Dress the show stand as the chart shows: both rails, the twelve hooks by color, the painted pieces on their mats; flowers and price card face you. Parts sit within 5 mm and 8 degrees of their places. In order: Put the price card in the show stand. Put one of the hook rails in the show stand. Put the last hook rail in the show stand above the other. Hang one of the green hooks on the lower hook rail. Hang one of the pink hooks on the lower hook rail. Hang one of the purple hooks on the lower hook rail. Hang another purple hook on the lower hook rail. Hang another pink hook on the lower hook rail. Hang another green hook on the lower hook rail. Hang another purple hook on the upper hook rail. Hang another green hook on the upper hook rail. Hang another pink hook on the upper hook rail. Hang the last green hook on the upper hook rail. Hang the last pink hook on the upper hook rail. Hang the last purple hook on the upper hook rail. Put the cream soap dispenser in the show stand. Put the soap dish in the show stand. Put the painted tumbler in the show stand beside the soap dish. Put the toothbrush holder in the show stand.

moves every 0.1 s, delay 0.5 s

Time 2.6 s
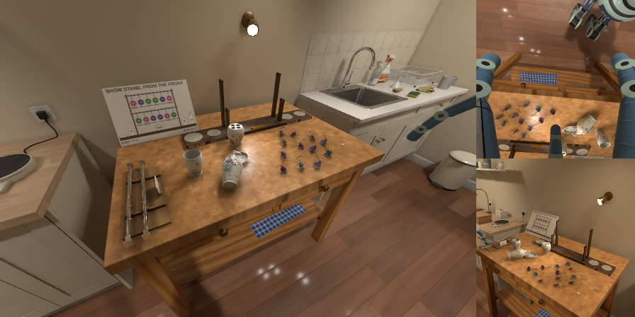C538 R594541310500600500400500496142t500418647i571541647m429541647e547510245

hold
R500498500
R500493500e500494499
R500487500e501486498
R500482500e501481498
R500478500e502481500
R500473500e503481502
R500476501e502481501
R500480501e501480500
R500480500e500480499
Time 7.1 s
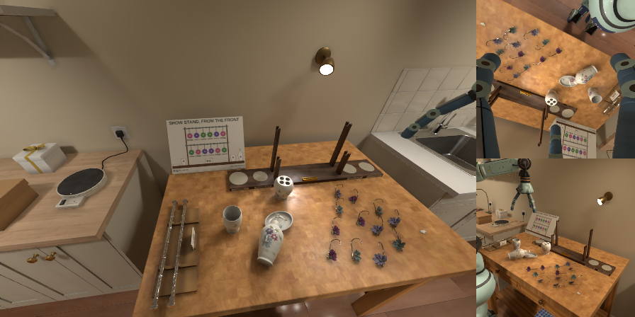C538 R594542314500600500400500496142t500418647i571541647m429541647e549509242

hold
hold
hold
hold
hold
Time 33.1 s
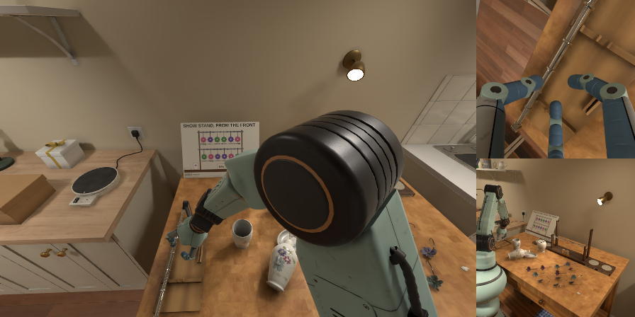C538 R446649325449586500586551503038t500473647i523513647m477513646e516527284

R495511503501499500500
R491520505t500506500i494497500m504497501
R491519504t500512500i489494500m509494501
R493512501t500512500i489494500m510494500
R497506499t500504500i497498499m504498499
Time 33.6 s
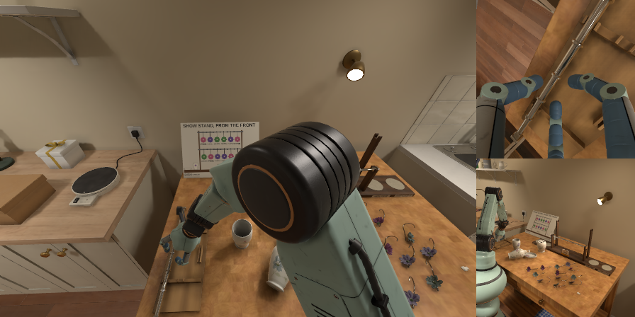C538 R442654324450586498586550503038t500473647i523513647m477513646e511531287

Rt500504498i495496497m505497497
Rt500508495i492493494m508494495
Rt500511494i489492493m511492494
Ri491492494m508493495
Rt500512495i493492496m506492496
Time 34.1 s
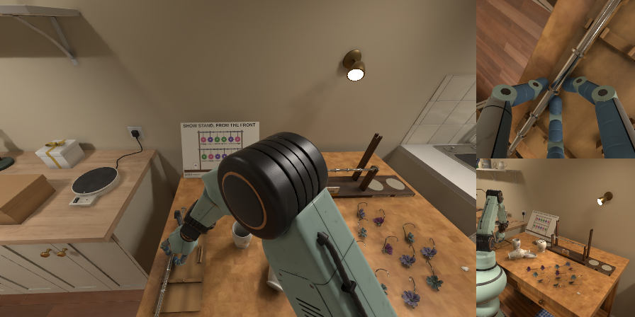C538 R438661325450586498586550504020t500482648i514509647m485509647e506537290

Ri496492497m504492497
Ri497491497
hold
Rm503491497
R500498500
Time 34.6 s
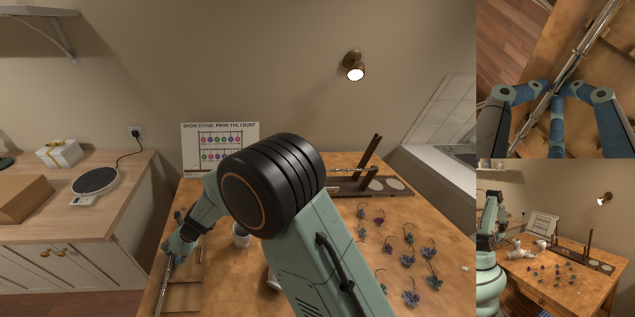C538 R438661325450586498586550504012t500482646i509508644m490508644e506537291

R500489500
R501477501501500501500t500513494i498490497m502491497
R507466503502502502500
R514458506504503503500
R522457510504505504500t500512495i492493495m508494495
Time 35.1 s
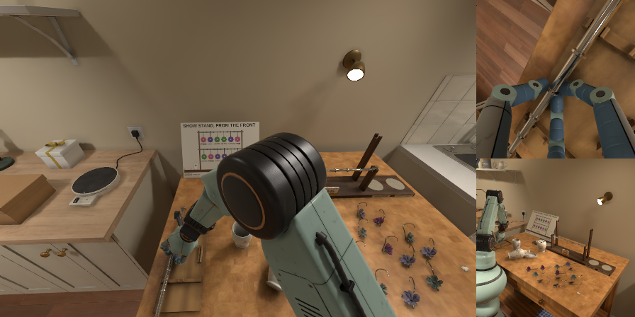C538 R438661325450586499586550504012t500482647i509508644m490508644e506537291

R529459514502508504500
R533464517501510503500
R536467518501511502500
R538470519500512502500m504493496
R540471520500513502500
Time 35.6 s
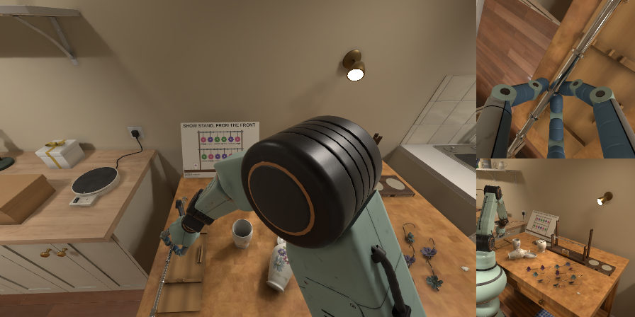C538 R442645327447585504585553503012t500482647i509507644m490507645e513529284

R540474520500513502500
R540476519500513501500t500512494i495491496m503492497
R541476521500514501500
R542477521500514501500
R542479521501514501500
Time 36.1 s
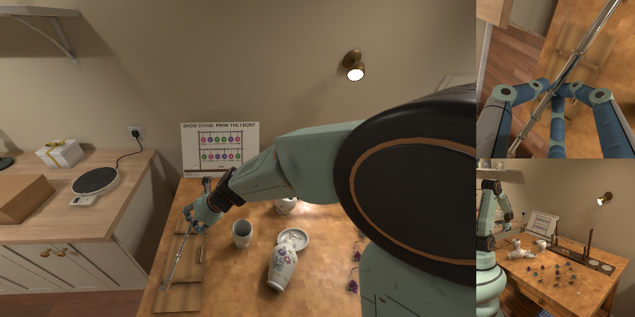C538 R462626338444581517580558487010t500482647i507508644m493508643e530518274

R543479522501514501500
R543480521501514501500i497491496
R542481521501514501500
R543481523501514501500
R543483523501513501500
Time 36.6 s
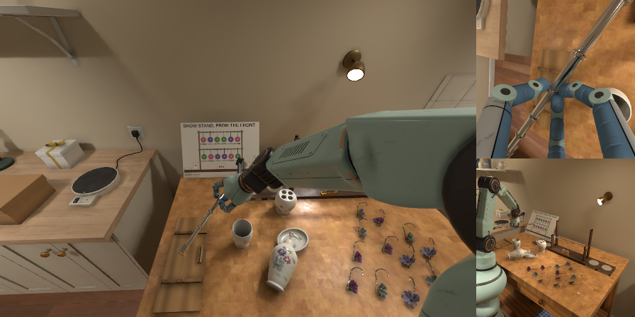C538 R485612349448579531573561468010t500482647i507508644m492507644e541513264

R544483522502513501500
R544483522502513501500i497490496m502492497
R544484523501514500500
R544485523501513500500
R544485523501512501500
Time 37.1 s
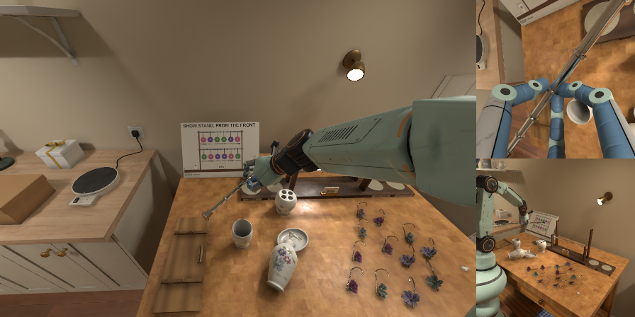C538 R509602361455577545560563451010t500482647i507507644m492507643e546511259

R544486523501512501500
R545487524501513500500
R544488524501512500500
R543489524501511501500i498490497m501493498
R544489524501512501500
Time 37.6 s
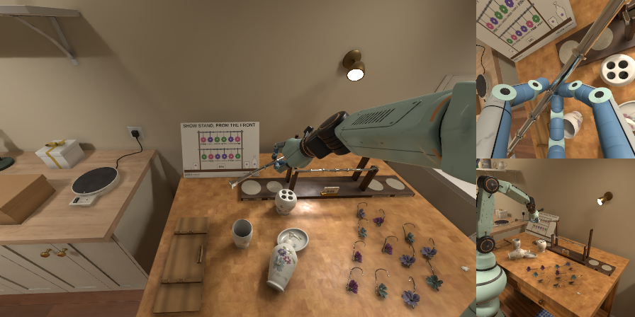C538 R534593374466575556545565440010t500481647i507507644m492507643e549511259

R546490525501512501500
R545491525501511501500
R545493525501511501500
R545494526501511501500
R545496527501510501500m500492498
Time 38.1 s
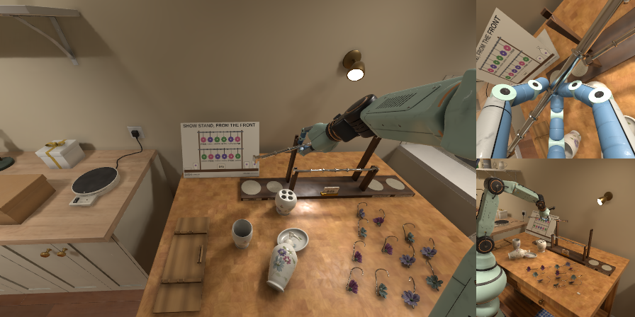C538 R558586387478574563530567432010t500481647i507507644m492507643e553513266

R543499527501510501500
R543504529501509500500
R540509529501507500500
R529515525501505500500
R517519520
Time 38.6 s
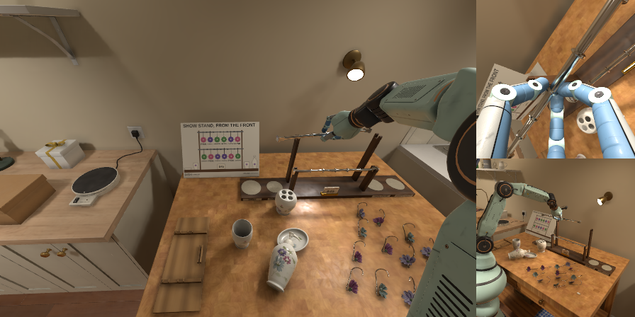C538 R584582401489573567514568428010t500481647i507507644m492507643e560518278

R506513511i499490497m499493499
R501504503500500500500
hold
hold
R503504500497499499500
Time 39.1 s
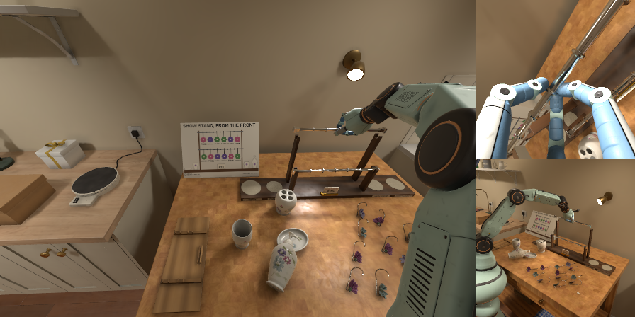C538 R603587416497573568503568427010t500481647i507507644m492506643e569529293

R507509500495498499500
R505512500496499499500
R502514500
R499512499
R499510499t500511495i499493498m500496499
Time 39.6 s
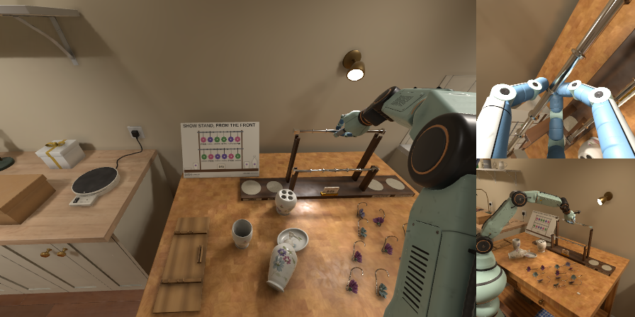C538 R605589418497574568504568427010t500481647i507507644m491506644e571532297

R500506500t500504499i500497500m500498500
Rt500499500i501500500m499500500
Rt500497500i503501500m497501500
Rt500495499i505502500m495502500
Rt500491499i514507502m487506502
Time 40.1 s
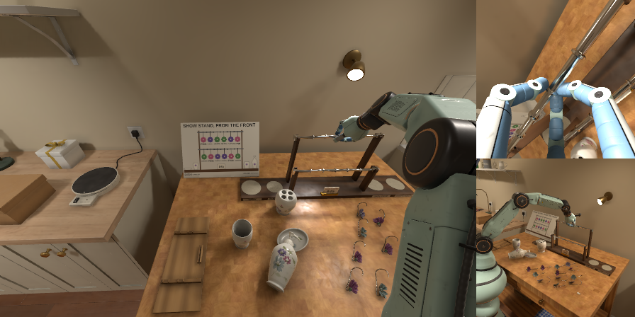C538 R606596417497577564505564423010t500481647i507507644m491506644e573535299

Rt500493499i514506502
Rt500498500m491504502
R500497496
R501486485i502500501m498501501
R504478474499499499500
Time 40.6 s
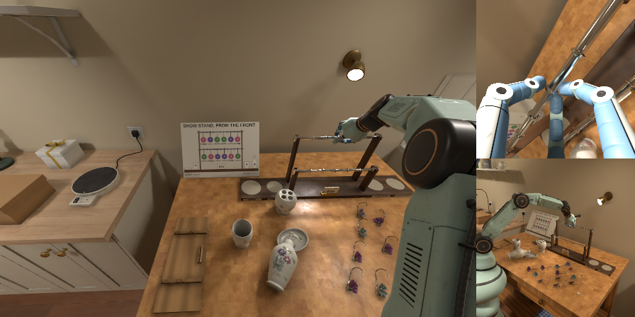C538 R606597417497577564505564424018t500476647i510508644m488508644e573535300

R509482468498495495500
R513492469497490492500t500505500i496498500m504498500
R515499476497487490500
R514502482497486489500t500506500i495497500m504497500
R512504485497485489500t500505500i496497500m504497500
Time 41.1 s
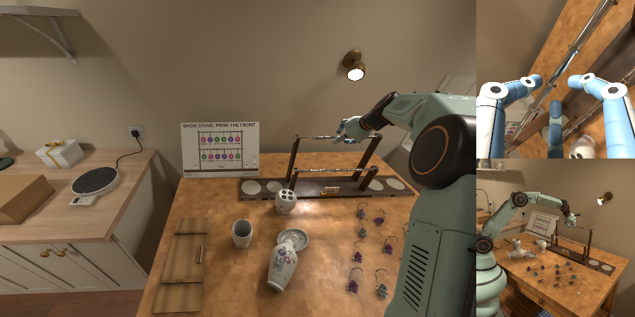C538 R607593413497577564506564424037t500473647i523514646m478513646e572533297

R511504487498485490500t500504500i496497500m504498500
R512505488498485490500t500504498i496498498m505497498
R512505489498485490500t500501500i499500500m501499500
R512506489498485491500i499500500
R512506489498484491500t500500501
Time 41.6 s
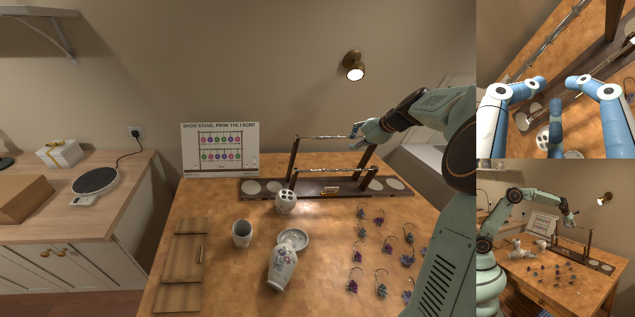C538 R614590399498580560532558425028t500478647i519511647m481511647e572526288

R512506489499484491500
R512506489499485491500
R513507488499484491500
R513508488499484491500
R514508489499484491500
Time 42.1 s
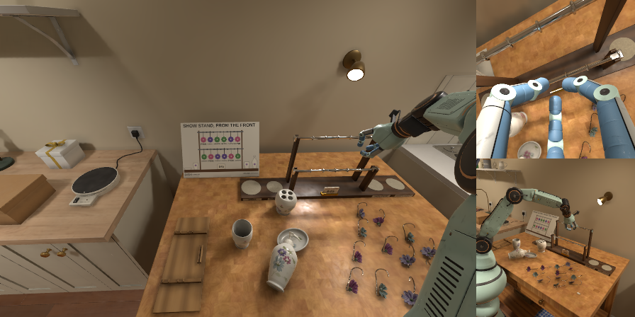C538 R620593393496583556563546437021t500482647i516509646m484509646e575526287

R515508489499484491500
R515509488499484492500
R515510488499484492500
R516510488499484492500
R515510487499483492500
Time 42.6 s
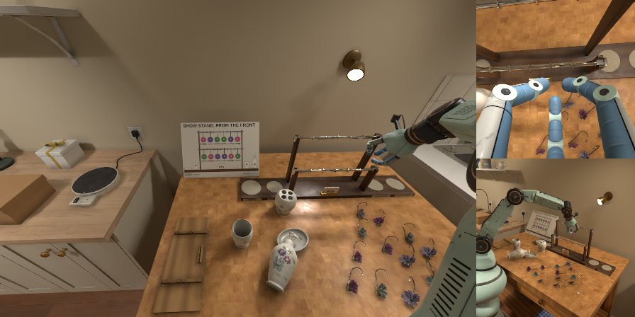C538 R627597386494584553586532459020t500482647i516509646m484509647e579527286

R516510488500483492500
R516511488500483493500
R516511488500484493500
R517512488501483493500
R517512487501483493500
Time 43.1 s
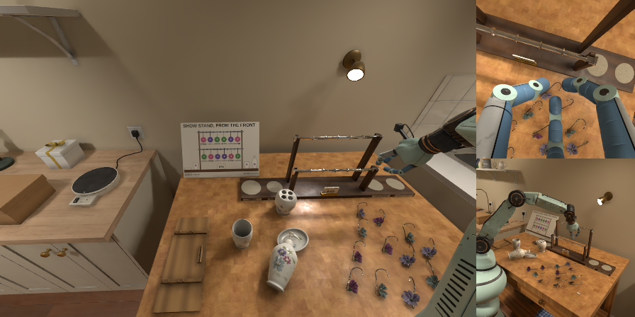C538 R635602379491587549598517488020t500482647i516509646m484509647e584529286

R517512488501483493500
R517512488501483493500
R515512489501483493500
R516512489502483493500
R515512489502483494500
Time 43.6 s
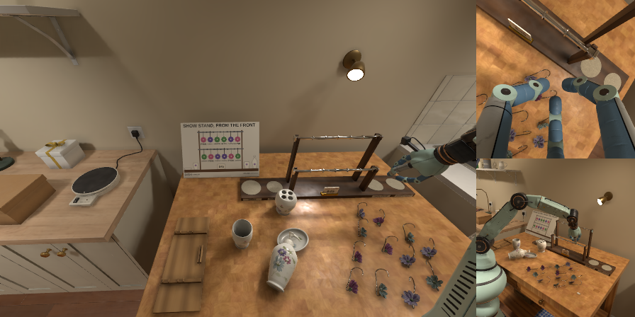C538 R644608373488587547598503520020t500482647i516509646m484509647e590533286

R515513488502483494500
R515512489502483493500
R515512490503483493500
R515512491503484494500
R514512491503484494500
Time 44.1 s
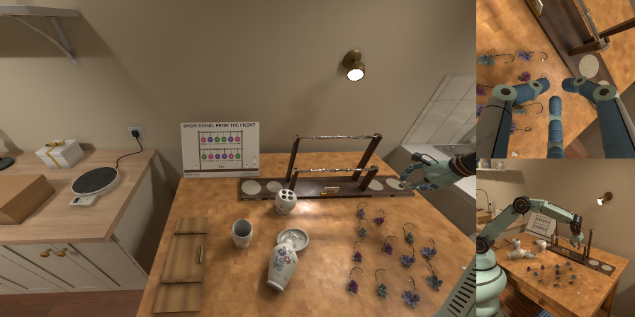C538 R653615366485588545586489550020t500482647i516509646m484509647e597537286

R513512491503483494500
R513512491504483494500
R513512491504483494500
R512511492504484493500
R511512493504483493500
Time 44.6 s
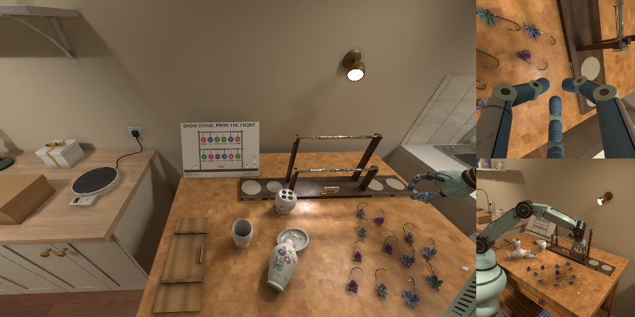C538 R662622360481588544563477574020t500482647i516509646m484509647e604543285

R510511493504483494500
R510512493505483494500
R510511494505484494500
R510511494505484494500
R510511494505484493500
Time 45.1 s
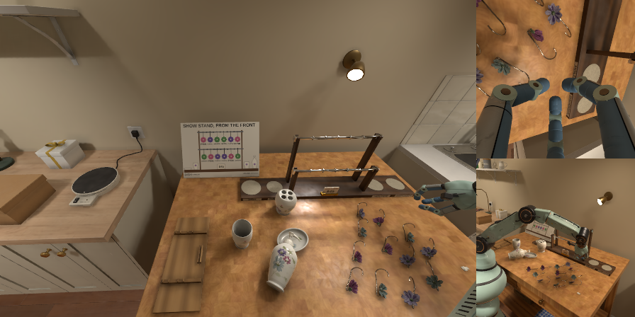C538 R668628356478587543534465587020t500482647i516509646m484509647e611549285

R509512495505484493500
R508513495505483494500
R509513495506483494500
R509515495506484494500
R508517496506484494500
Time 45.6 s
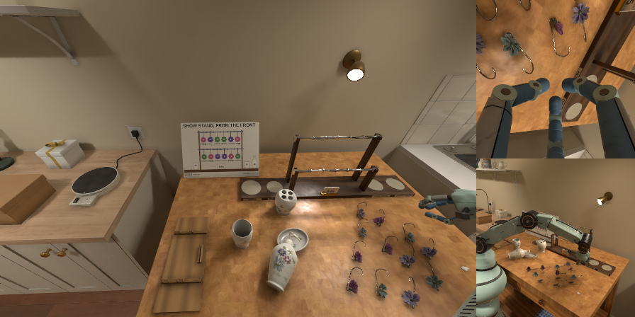C538 R674634352474586544500455589020t500482647i516509646m484509647e617556284

R507520498506484494500
R505524500505485494500
R500528504503490497500
R497525507501494500500
R497514505
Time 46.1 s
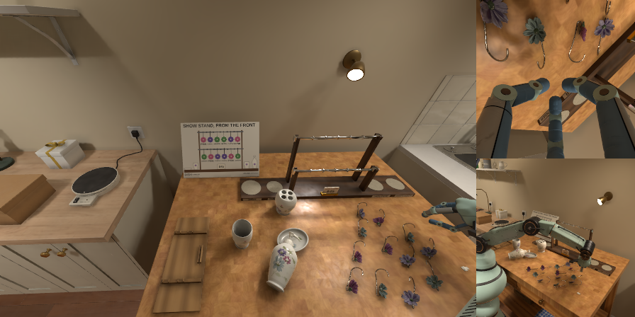C538 R678642350471585544467448579020t500482647i516509646m484509647e622565284

R499504501
hold
hold
hold
R499509508
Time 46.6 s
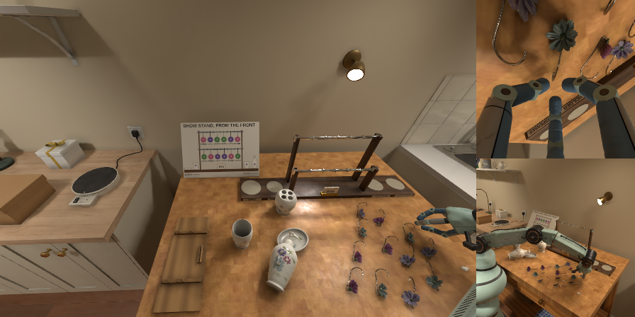C538 R679655351466584542449446567020t500482647i516509646m484509647e626577285

R498518514500500499500t500505500i496498500m505498500
R497518512
R496512507t500505500i496498500m505498500
R497507503t500505500i496497500m505497500
Rt500505500i496497500m505497500
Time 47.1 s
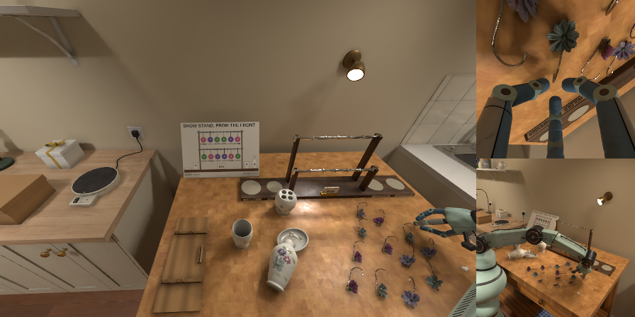C538 R679655351467584543449446567020t500482647i516509646m484509647e626578286

Rt500505500i496497500m505497500
Rt500505500i496498500m505497500
Rt500505500i495497500m504497500
Rt500503498i497498498m503498498
Rt500503497i495497496m505497496
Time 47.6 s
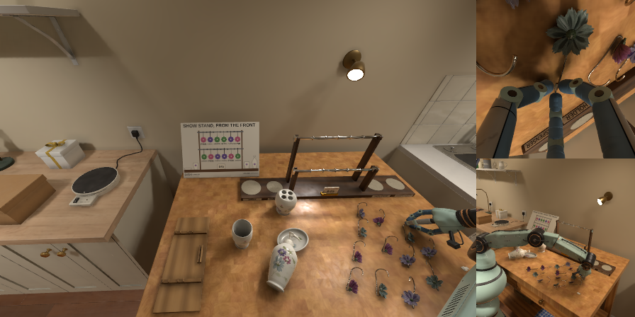C538 R678662356467584543449446567007t500489647i511506647m490506647e626583288

hold
Rm504498497
Ri496498498
R500497500
R499485500
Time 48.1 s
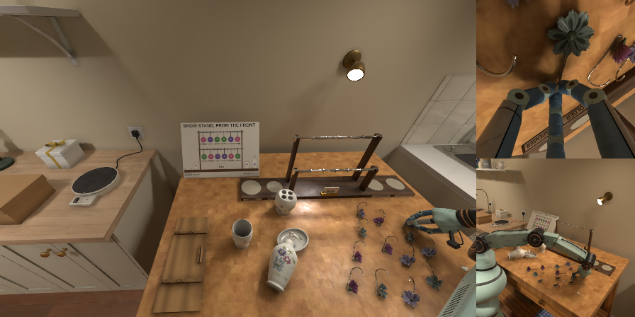C538 R678662356467584543449446567000t500493647i508505647m494504648e626583288

R497471501500501498500
R490461502498503494500
R481456503495505491500
R474461503494506487500
R471469503494506485500
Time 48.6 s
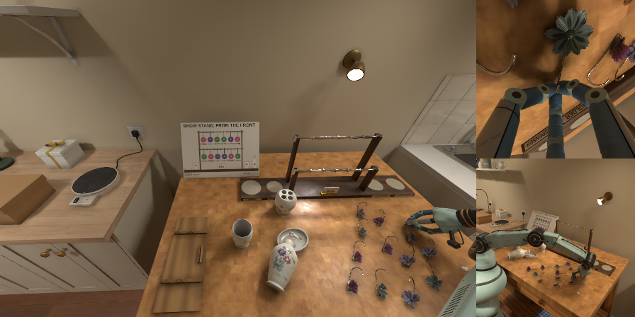C538 R677661356467584543449446567000t500493646i508505646m494503646e626583288

R471477502495505484500
R471480502497503483500
R469481502499502482500
R467483502500501482500
R464484502502499483500
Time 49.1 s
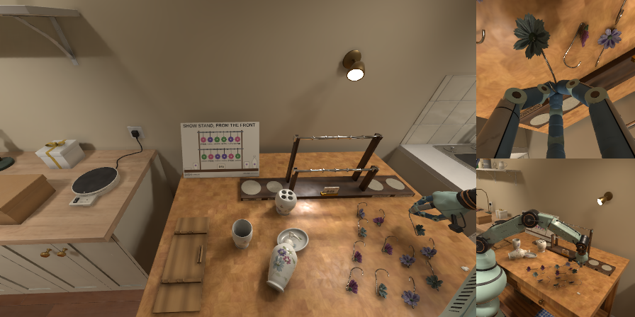C538 R669641357485591540447459574000t500493646i509504647m494504646e614556288

R463485502504497483500
R462485502506496484500i494498497m503498499
R461485502507496485500
R461486502508495486500
R461487503510493488500
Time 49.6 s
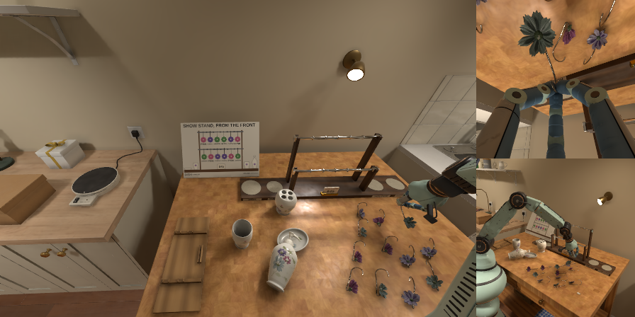C538 R653631358518591538441479578000t500493646i509504647m494504646e590531285

R461488504511492489500
R461488504512491490500
R460489505513491492500
R461489505514490494500
R464490505515490495500
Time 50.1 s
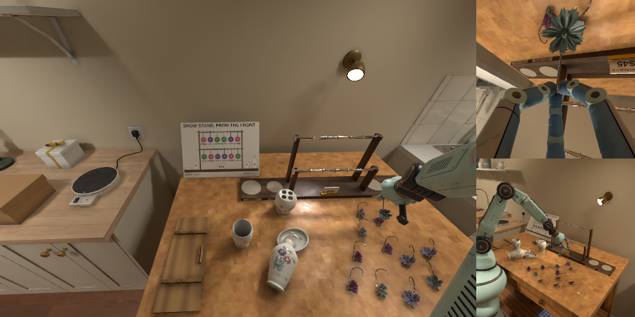C538 R632622360539576552430488570000t500493646i508505647m494504647e570519276

R465491506515490496500
R466491507515490498500
R468492507515490500500
R471493507515489501500
R474493508515489502500
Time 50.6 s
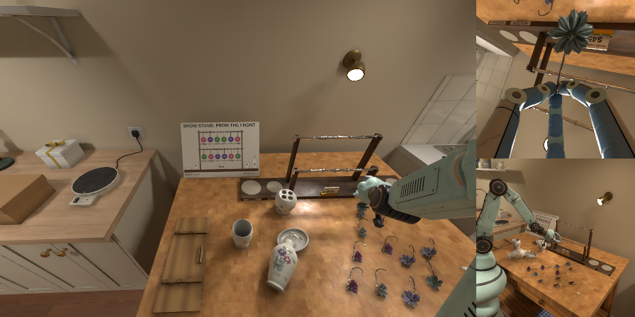C538 R611615363539554574417485554000t500493646i508505646m494503647e560514269

R476493509515490504500t500502499i495496497m504500498
R476494510515490505500
R478493512515489505500
R480493514514489505500
R480494518514489506500
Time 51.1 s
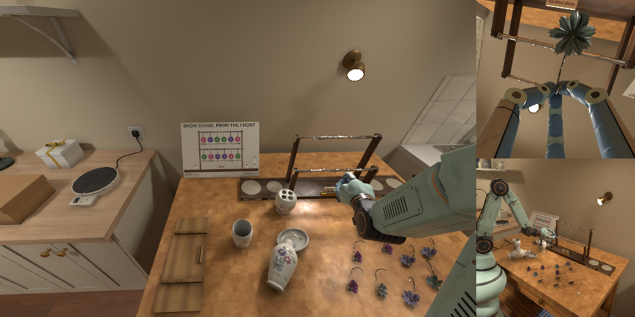C538 R593610367524530592409475532000t500493646i508505646m494503647e559515271

R482494522514490505500
R487495526511492503500
R492496527508494501500
R497497517505497500500
hold
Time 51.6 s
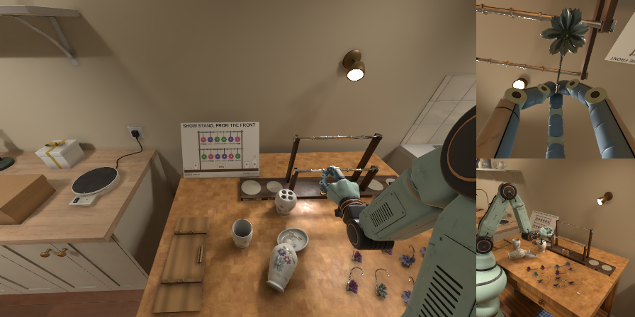C538 R580606374504505600408461506000t500493646i508504646m494504646e563521282

hold
hold
R499497514502500500500
R499494529504500501500
R499496538504500501500
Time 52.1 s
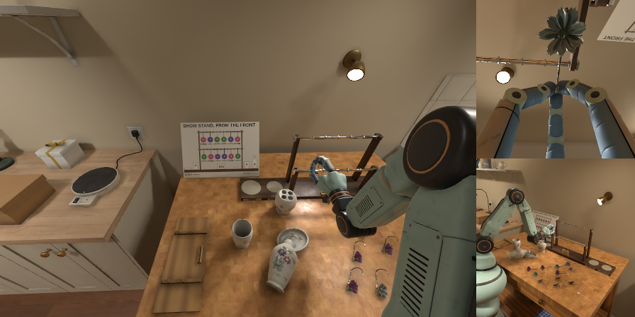C538 R575603385493489599410458489000t500493646i508504646m494504646e566529294

R499500538503500501500
R499506534
R499512528
R499519520i494498497m503498498
R500523510
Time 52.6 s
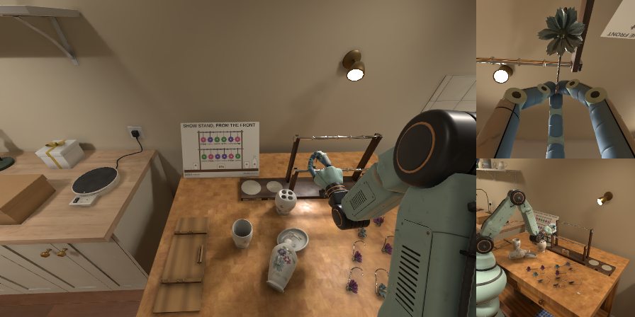C538 R574601393493485599410457487000t500493646i508504646m494504646e566531297

R501525501
R500522495
R500513496
hold
hold
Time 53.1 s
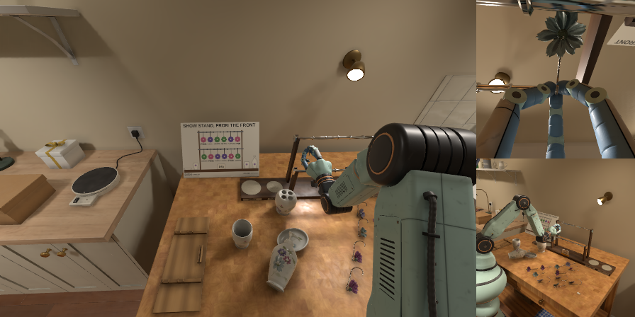C538 R574607408493483598411457486000t500493646i508505646m494504646e565540307

R504510496502500499500
R507518491
R505517486502501500500
R499511481501502500500
R495509479500503500500
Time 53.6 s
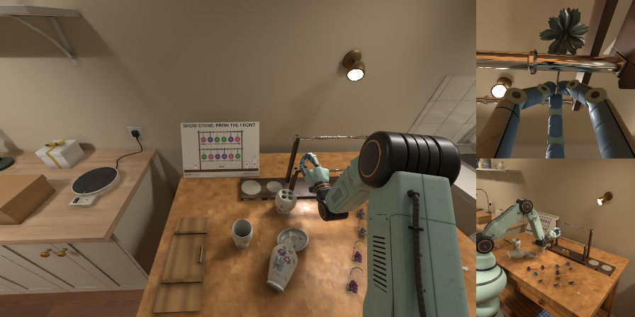C538 R574615407493483598411457486000t500493646i508505646m494504646e567547312

R493508482500504500500
R494510488500503500500
R496511493500502500500i496497498m503499499
R497508496t500501500i499499500m501500500
R498503499500501500500t500499500i501501500m499501500
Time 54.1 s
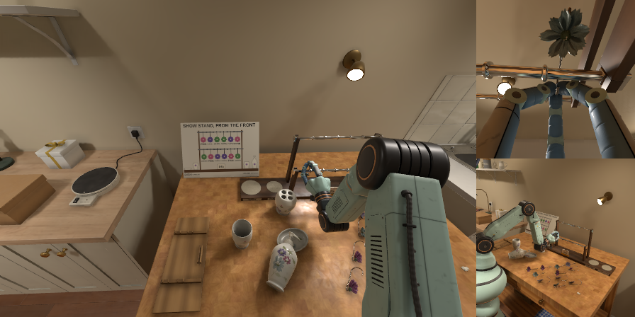C538 R575622400495481598410458487000t500493646i508505646m494504646e569551315

R500501500t500497500i502502500m497502500
Rt500495500i504503500m495503500
Rt500494500i505503500m495503500
Ri503501500
Ri501500500m498501500
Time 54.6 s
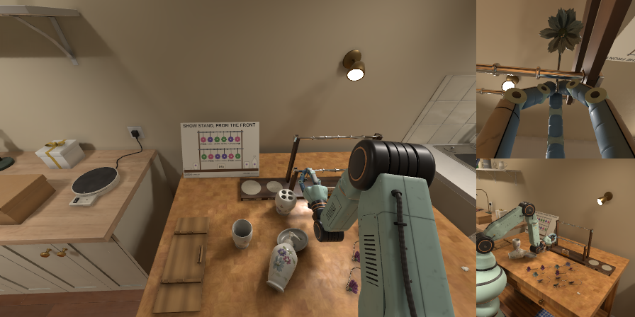C538 R573626395499481598410458491001t500492647i509505647m493504647e567554317

hold
hold
R500500485t500496500i503501500m497502500
R501500471498501500500
R503499466493503499500t500497500
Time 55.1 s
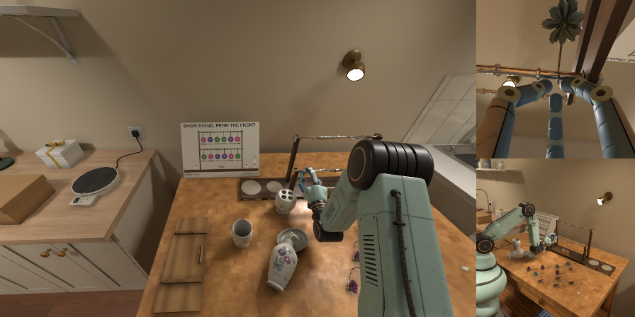C538 R573626395500481598410458492013t500486646i513508647m488507647e567554317

R505499467488506497500i501501500
R506500474486507495500m499500500
R505500482485507493500
R505500487485507492500
R505500487485507492500
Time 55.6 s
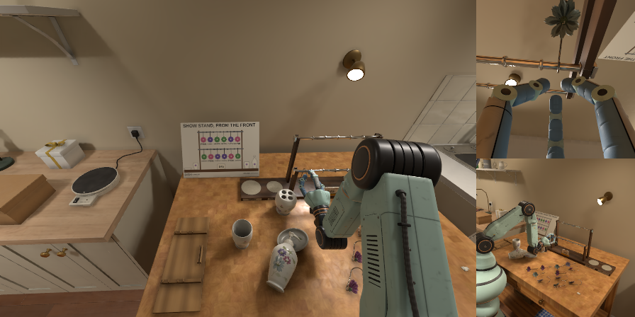C538 R573627387501484599409458494019t500482646i515508647m486509647e567552316

R505500488485506493500
R505500488485506493500
R506500488484506493500
R507500488484506494500
R508500488483506496500
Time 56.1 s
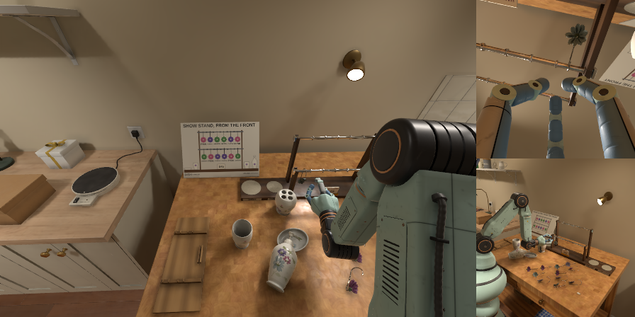C538 R577627376514510599406470516020t500482646i516509647m484509647e564537304

R509501487483506497500
R510501486483506499500
R512501485482506502500
R512501485483506504500
R513502485484506506500
